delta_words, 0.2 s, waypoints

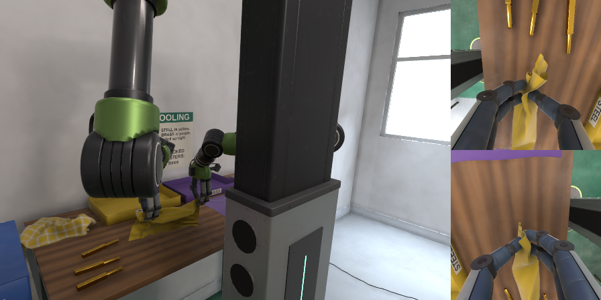R -79 384 915, 0 100 0, 67 0 -74, 0, tips 0 -10 146, 12 6 148, -12 6 147. L -228 385 782, 0 100 0, -66 0 75, 0, tips 0 9 146, 12 -7 147, -12 -7 148. Base. Camera 1344, 1 21 98, 100 -4 0

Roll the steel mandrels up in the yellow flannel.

R left 4 down 12 away 6t500527485i500477488m500478488 L left 5 down 12 away 5t500474485i500522488m500523488 B500500500
